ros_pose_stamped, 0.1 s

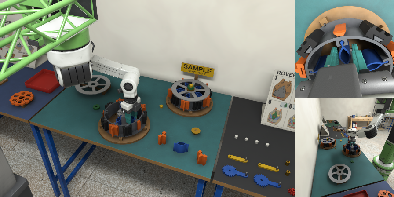R 620 -61 76, 0 0 -100, -96 27 0, 32. Base. Camera -287 -543 984, 73 32 -60, 40 -92 0
pose: {position: {x: 0.6197, y: -0.0613, z: 0.0763}, orientation: {x: 0.602, y: -0.798, z: -0.003, w: 0.000}}
gripper: {position: 0.0321}
base: {forward: 0.0000, left: 0.0000, turn_left: 0.000}

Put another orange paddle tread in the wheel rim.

pose: {position: {x: 0.6198, y: -0.0612, z: 0.0840}, orientation: {x: 0.602, y: -0.798, z: -0.003, w: 0.000}}
gripper: {position: 0.0371}
